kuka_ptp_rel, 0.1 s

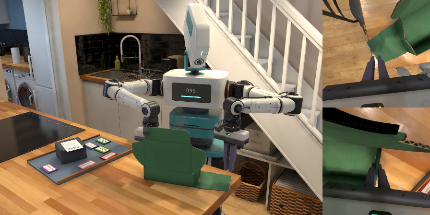R joints 100 22 -101 87 -82 86 -117, 492 -93 965, 1 -4 -100, 2 -100 4, 9. L joints 94 49 -86 99 93 -96 29, 476 244 1000, 1 -1 -100, -35 -94 1, 11. Torso joints 383. Base. Camera 1602 373 1608, -90 -33 -30, -34 94 -2

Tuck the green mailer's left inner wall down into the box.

R: PTP_REL {A1 -0.19, A2 -0.02, A3 -0.11, A4 0.03, A5 -0.17, A6 -0.20, A7 0.06}
R: GRIP(0.0)
L: PTP_REL {A1 -0.73, A2 0.91, A3 -0.14, A4 -0.70, A5 -0.45, A6 0.61, A7 4.86}
L: GRIP(0.4)
SET_torso({t1 2.2})
